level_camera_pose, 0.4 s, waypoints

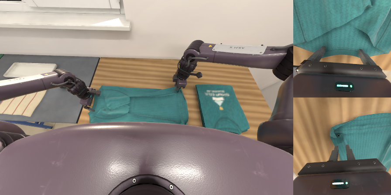R 206 574 360, 0 100 0, -6 0 -100, 24. L -370 649 274, 0 100 1, -7 1 -100, 109. Base. Camera 663, 0 90 44, 100 0 0
R551644340500600500494500400024 L407662319500600501493501400109 B500500500

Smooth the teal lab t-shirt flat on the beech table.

R546645345500600501494501400024 L407663318500600500494500400110
